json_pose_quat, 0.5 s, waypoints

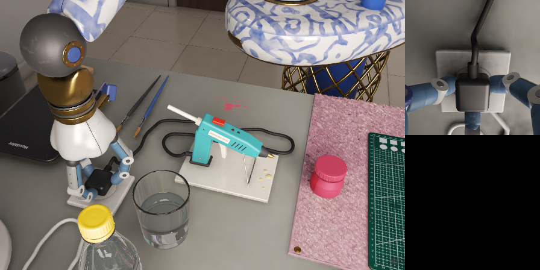R 624 270 30, -3 -3 -100, -27 96 -2, 33, tips 0 -26 145, 22 13 145, -20 11 144. Camera 669 730 514, -34 -66 -67, -89 46 -1
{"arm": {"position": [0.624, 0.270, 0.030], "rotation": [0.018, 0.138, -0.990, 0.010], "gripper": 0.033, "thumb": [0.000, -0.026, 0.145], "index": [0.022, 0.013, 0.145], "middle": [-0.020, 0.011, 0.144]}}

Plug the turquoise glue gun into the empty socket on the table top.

{"arm": {"position": [0.623, 0.270, 0.019], "rotation": [0.013, 0.142, -0.990, 0.011], "gripper": 0.018, "thumb": [0.000, 0.007, 0.125], "index": [-0.017, -0.010, 0.113], "middle": [0.018, -0.010, 0.114]}}
